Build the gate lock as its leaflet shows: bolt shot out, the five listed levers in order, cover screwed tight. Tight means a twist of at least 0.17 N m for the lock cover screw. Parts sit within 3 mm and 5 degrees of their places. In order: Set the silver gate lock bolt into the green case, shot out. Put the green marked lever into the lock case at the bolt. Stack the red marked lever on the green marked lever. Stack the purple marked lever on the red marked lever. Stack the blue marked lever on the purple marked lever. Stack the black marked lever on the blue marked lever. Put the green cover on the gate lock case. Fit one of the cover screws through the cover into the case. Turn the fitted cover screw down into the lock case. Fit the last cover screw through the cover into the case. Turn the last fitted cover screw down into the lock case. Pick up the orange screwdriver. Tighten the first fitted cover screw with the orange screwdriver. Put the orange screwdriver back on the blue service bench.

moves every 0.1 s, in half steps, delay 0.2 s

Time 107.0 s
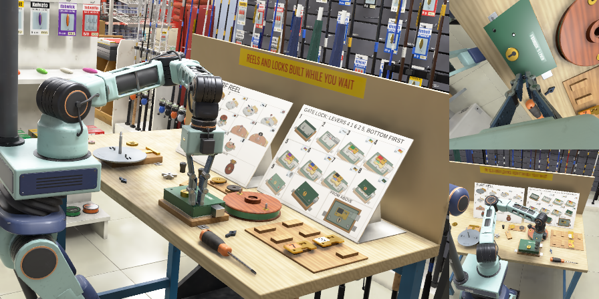C516 R497637626500600500593500536009e468570709

hold
R500498500500482500500
R500498500500440500500e496486501
R500498500500404500500
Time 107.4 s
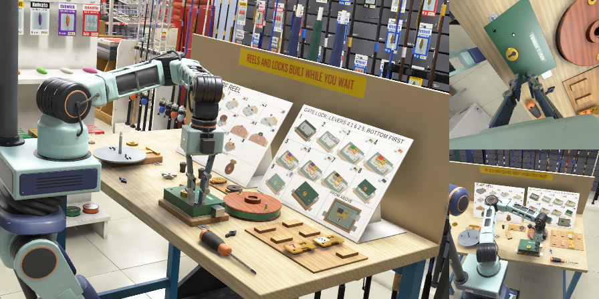C516 R497637626500600500593500537017e468569709

R500498500500388500500e490466499
R500500500502386501500
R498500499499386502500e491468495
R500500500500390500500
